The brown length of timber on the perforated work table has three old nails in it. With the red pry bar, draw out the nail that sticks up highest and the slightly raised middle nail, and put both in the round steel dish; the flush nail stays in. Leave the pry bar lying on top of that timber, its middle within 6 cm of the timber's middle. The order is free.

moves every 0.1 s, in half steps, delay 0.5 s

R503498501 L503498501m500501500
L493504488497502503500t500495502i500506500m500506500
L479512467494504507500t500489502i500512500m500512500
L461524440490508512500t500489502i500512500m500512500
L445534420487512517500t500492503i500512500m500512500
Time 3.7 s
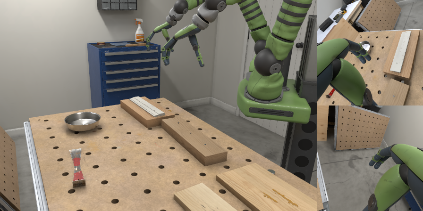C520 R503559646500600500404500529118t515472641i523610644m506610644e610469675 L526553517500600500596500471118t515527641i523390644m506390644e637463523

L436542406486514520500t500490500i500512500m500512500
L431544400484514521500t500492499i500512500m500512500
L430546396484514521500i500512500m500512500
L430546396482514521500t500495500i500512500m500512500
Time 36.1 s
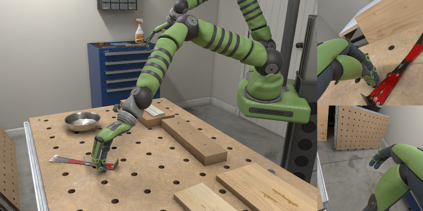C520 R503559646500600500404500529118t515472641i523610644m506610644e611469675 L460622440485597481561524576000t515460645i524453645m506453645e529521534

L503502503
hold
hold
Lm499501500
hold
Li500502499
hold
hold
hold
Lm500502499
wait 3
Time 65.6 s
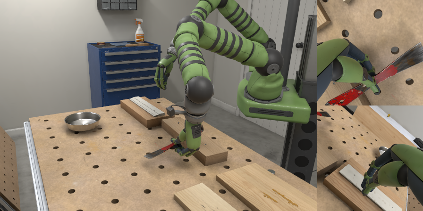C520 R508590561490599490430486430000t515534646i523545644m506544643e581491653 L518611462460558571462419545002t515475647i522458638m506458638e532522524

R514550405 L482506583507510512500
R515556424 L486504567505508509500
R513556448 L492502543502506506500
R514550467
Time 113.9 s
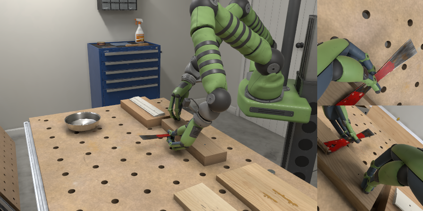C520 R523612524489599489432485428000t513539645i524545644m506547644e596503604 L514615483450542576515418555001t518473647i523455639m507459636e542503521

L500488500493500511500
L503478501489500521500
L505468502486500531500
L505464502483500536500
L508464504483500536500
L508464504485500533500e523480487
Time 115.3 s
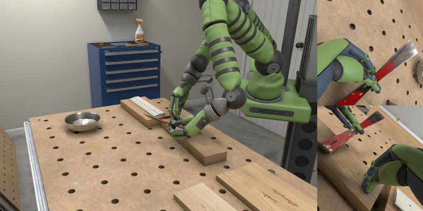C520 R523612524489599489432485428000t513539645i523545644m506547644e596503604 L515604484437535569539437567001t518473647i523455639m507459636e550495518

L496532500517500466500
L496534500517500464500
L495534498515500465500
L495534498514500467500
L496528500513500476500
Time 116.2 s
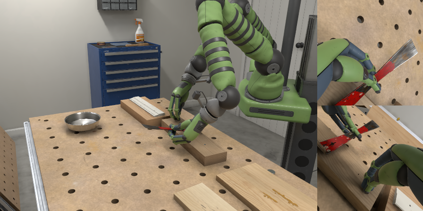C520 R523612524489599489432485428000t513539645i523545644m506547644e596503604 L515611483445540574523422559001t518473647i523455639m507459636e546499520

L495504498501500497500e491512505
L496502500e492508507
L496502500499500498500e493508505
L498502501
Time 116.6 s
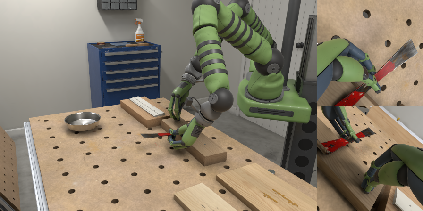C520 R523612524489599489432485428000t513539645i523545644m506547644e596503604 L515614483449541576515418555001t518473647i523455639m507459636e543502520

L500502500501500497500
L501504502
hold
L501502502
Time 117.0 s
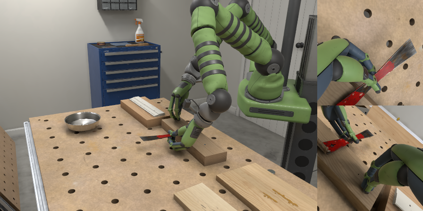C520 R523612524489599489432485428000t513539645i523545644m506547644e596503605 L515615483450541576514417554001t519473647i523455639m507459636e542503521

hold
hold
hold
L497498499
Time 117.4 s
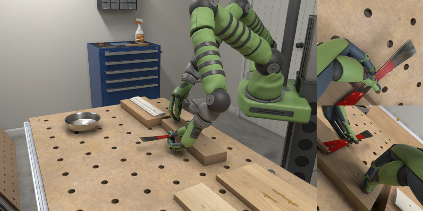C520 R523612524489599489432485428000t513539645i523545644m506547644e596503604 L515616483451542576513417554001t519473647i523455639m507459636e542504521

L495498498
L494494496496500506500
L497490497491500512500
L500480500490500519500
L501474502487500524500
L503468501486500531500
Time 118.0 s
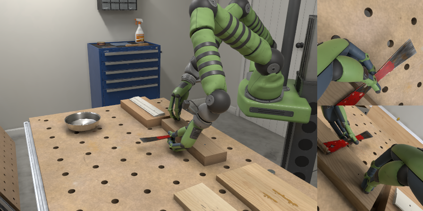C520 R523612524489599489432485428000t513539645i523545644m506547644e596503604 L515616483451542576513417554001t519473647i523455639m507459636e542504521

L505466502483500534500
L508466504483500536500
L508466504485500533500
Ri499496498 L506470504487500528500
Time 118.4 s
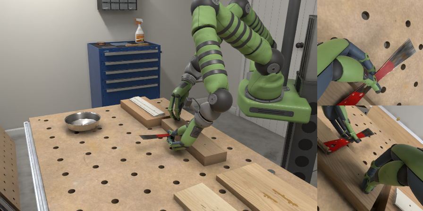C520 R523612524489599489432485428000t513539645i523545644m506547644e596503604 L514613483447541574520421558001t518473647i523455639m507459636e544501520

L505476502491500521500
L503484503494500513500e506496498
Rt502504500
hold
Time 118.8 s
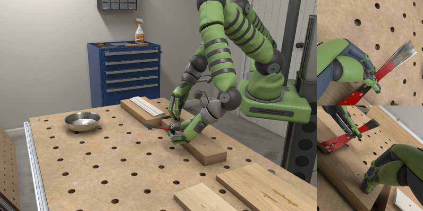C520 R523612524489599489432485428000t513539645i523545644m506547644e596503604 L515608483440537571533430564001t518473647i523455639m507459636e548497518

hold
L496504500
L496506500501500497500
L494510500503500497500
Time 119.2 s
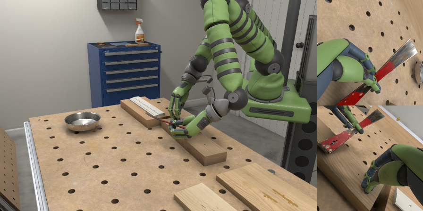C520 R523612524489599489432485428000t513539645i523545644m506547644e596503604 L516604483436534569541439568001t518473647i523455639m507459636e551495516

L496510500502500495500
L495512498504500494500
L495510498504500492500
L496510500504500492500
hold
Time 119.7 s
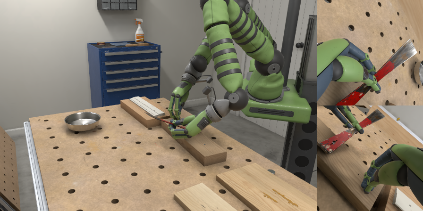C520 R523612524489599489432485428000t513539645i523545644m506547644e596503604 L516605483436534569541439568001t518473647i523455639m507459636e550496516

L498504501
hold
L500502500
hold
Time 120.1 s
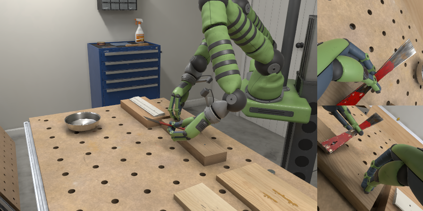C520 R523612524489599489432485428000t513539645i523545644m506547644e596503604 L515606483437534570538436566001t519473647i523455639m507459636e549497516

hold
hold
hold
hold
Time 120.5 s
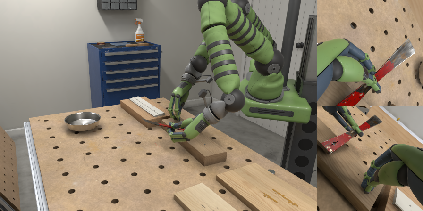C520 R523612524489599489432485428000t513539645i523545644m506547644e596503604 L515607483438535570537435566001t519473647i523455640m507460636e549497516

L498500501
L496498500
L493498498
L492496496
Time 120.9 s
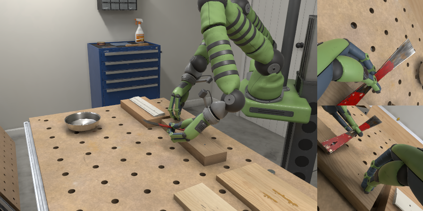C520 R523612524489599489432485428000t513539645i523545644m506547644e596503604 L515607483438535570537435566001t519473647i523455640m507460636e549497516

L493496498
hold
hold
hold
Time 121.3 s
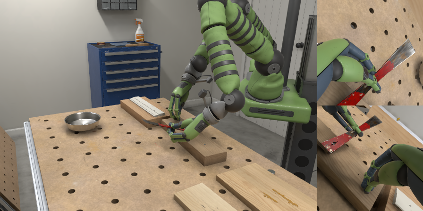C520 R523612524489599489432485428000t513539645i523545644m506547644e596503604 L514607483438535570537435566001t519473647i523455640m507460636e549497516

R502532506 L497504499502500495500
R501504508 L497506497507500489500
R498472518t502501501i499497499m500496499 L495504498509500484500
R496440536 L496492500509500484500
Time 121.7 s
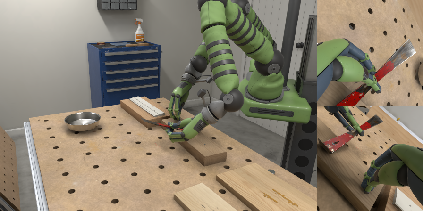C520 R523612524489599489432485428000t513539645i523545644m506547644e596503604 L514607483438535570537435566001t519473647i523455639m507459636e549497516

R495428568500498500500t502515498i497490495m500493496 L499478503508502486500
R493440598t503531493i495482490m500489493 L501470502507502489500
R491464620t503527495i495484492m500490495 L501468502507500489500
R490474623t503519497i499488494m500492496 L497464499507500491500
R489478621t505526495i500483491m499490494 L492456495505500492500e510482516
